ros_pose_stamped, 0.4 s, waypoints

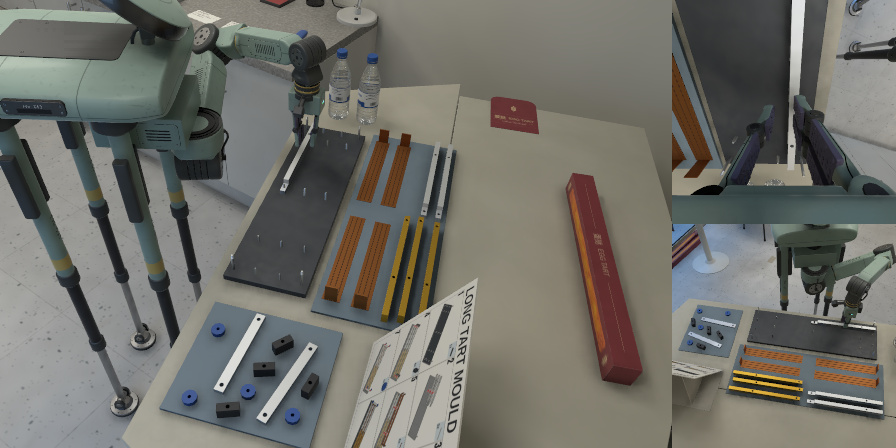R 489 118 87, 0 0 -100, -97 26 0, 24. Base. Camera 509 -1084 933, 5 72 -69, 100 -1 5
pose: {position: {x: 0.4892, y: 0.1179, z: 0.0868}, orientation: {x: -0.609, y: 0.793, z: 0.000, w: 0.001}}
gripper: {position: 0.0237}
base: {forward: 0.0000, left: 0.0000, turn_left: 0.000}

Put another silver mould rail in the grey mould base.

pose: {position: {x: 0.6387, y: 0.0904, z: 0.0951}, orientation: {x: -0.609, y: 0.793, z: 0.000, w: 0.000}}
